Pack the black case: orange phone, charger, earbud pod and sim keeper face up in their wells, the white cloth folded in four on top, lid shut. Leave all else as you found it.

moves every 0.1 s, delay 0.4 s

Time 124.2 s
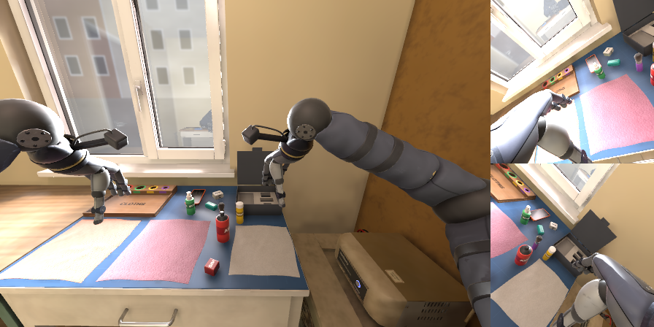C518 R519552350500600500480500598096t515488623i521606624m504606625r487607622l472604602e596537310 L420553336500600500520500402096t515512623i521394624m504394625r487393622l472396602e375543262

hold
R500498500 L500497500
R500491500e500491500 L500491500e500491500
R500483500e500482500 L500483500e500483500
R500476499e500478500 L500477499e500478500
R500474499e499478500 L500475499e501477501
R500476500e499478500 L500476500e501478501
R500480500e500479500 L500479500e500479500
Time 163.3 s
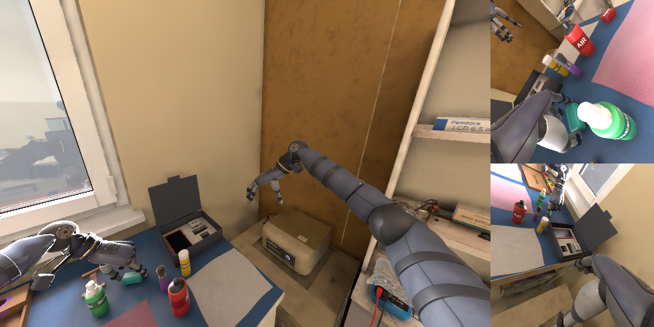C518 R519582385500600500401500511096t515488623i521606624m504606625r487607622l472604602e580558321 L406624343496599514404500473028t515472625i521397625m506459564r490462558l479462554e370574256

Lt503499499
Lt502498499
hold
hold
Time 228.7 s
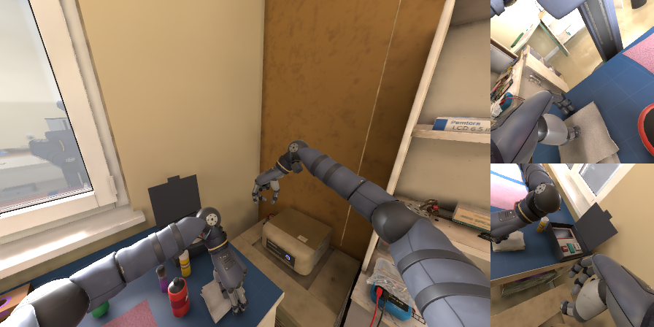C518 R519582385500600500401500511028t515520624i521578625m505548620r490538559l479537554e581556321 L487625329497600503431496573031t515461625i521415626m504414626r490462558l479462554e417582296

Li499509499m501509499
Li499510499m501509500
Li499510498m501509499
Li499510498m500510498
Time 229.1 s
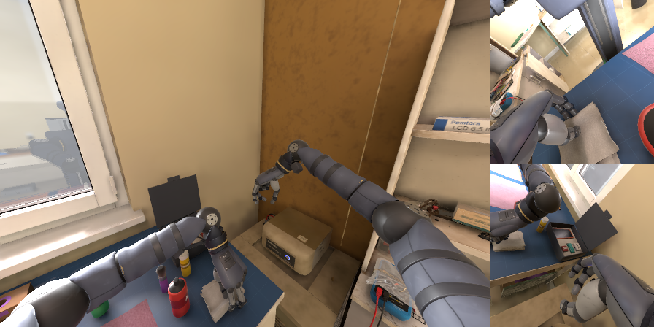C518 R519582385500600500401500511028t515520624i521578625m505548620r490538559l479537554e581556321 L487625329497600503431496573018t515460625i523429626m503426626r490462558l479462554e417582296

Li499510497m500510497
Li499509497m500510497
Lm501508497
hold
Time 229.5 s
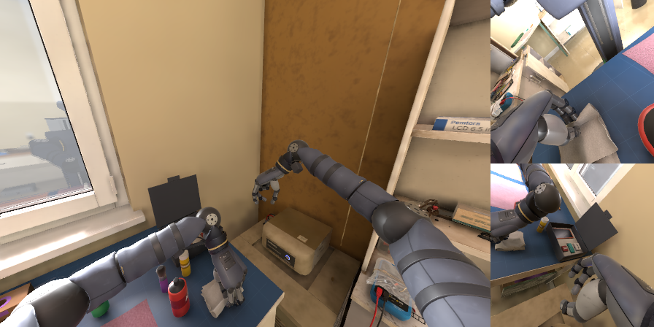C518 R519582385500600500401500511028t515520624i521578625m505548620r490538559l479537554e581556321 L487625329497600503431496573007t515461625i522440625m504438625r490462558l479462554e417582296

hold
hold
hold
hold
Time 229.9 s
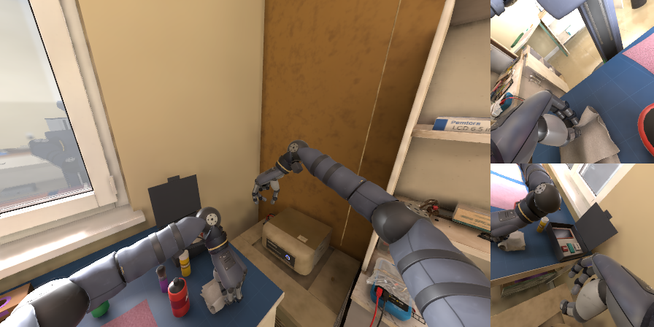C518 R519582385500600500401500511028t515520624i521578625m505548620r490538559l479537554e581556321 L487625329497600503431496573000t515464625i521449623m504449622r490462558l479462554e417581296

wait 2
L497487502500498500500
L495474505499497500500e496484502
L494468509499496499500
L493469512499494499500
L492471515499489499500
L492473517499484498500
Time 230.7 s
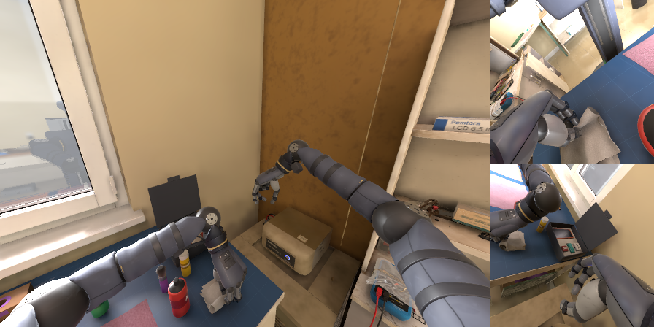C518 R519582385500600500401500511028t515520624i521578625m505548620r490538559l479537554e581556321 L487623329497600503431496572000t515464626i521449623m505450621r490462558l479462554e416581296

L491474520499481497500
L490474522498481497500
L489476524498481497500
L489480526499482497500
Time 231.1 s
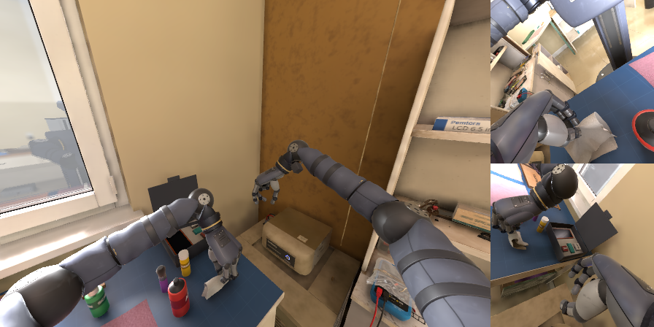C518 R519582385500600500401500511028t515520624i521578625m505548620r490538559l479537554e581556321 L484610334498600501423498564000t515464626i521449623m505450621r490462558l479462554e415574297

L490486524500482497500e494489499
L491489521500481497500e492492498
L491492520500481497500
L491494521501481497500
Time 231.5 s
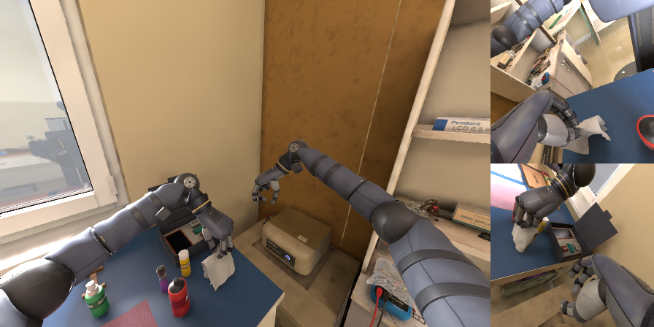C518 R519582385500600500401500511028t515520624i521578625m505548620r490538559l479537554e581556321 L480599344503600499408503540000t515464626i521449623m505450621r490462558l479462554e412569296

L491495523501481497500
L491496524500482497500
L490497523500482496500
L489497523501481497500
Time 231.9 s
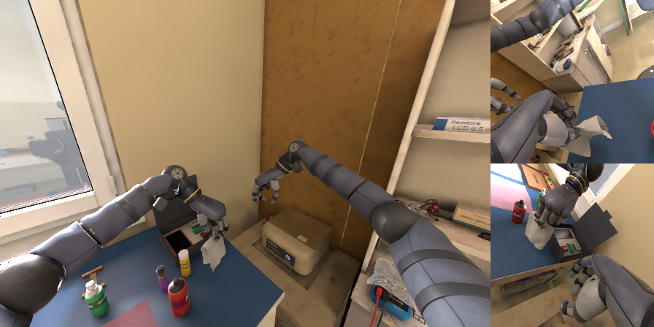C518 R519582385500600500401500511028t515520624i521578625m505548620r490538559l479537554e581556321 L476593354508600500401508513000t515464626i521449622m505450621r490462558l479462554e410566295

L488498524501481497500
L487499525501481497500e496497499
L483501529501481497500e498495500
L478502533502482497500
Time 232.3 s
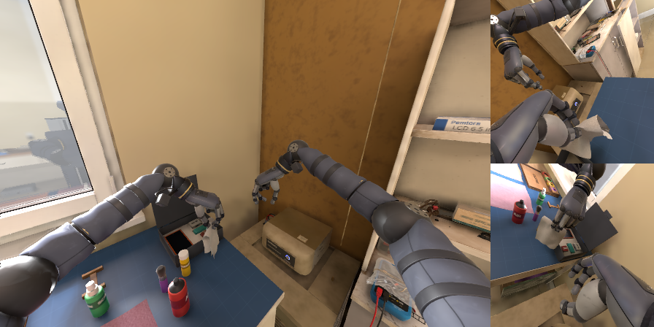C518 R519582385500600500401500511028t515520624i521578625m505548620r490538559l479537554e581556321 L471591365513599503403513481000t515464626i521449622m505450621r490462558l479462554e407566294

L476504534502482497500
L476506533502482498500
L481504527502485498500
L486503520502489499500
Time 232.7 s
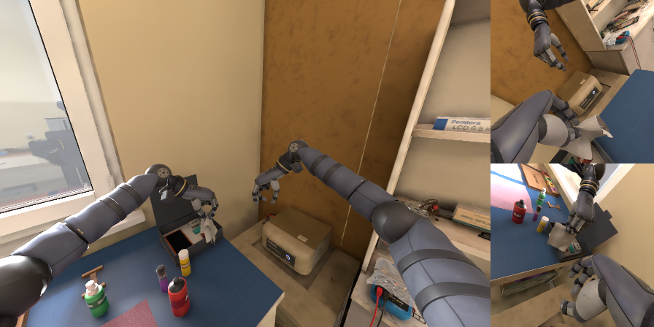C518 R519582385500600500401500511028t515520624i521578625m505548620r490538559l479537554e581556321 L466591376515599507411517458000t515464626i521449622m505450621r490462558l479462554e406565294

L492501510501494500500
L498500503501498500500
hold
hold
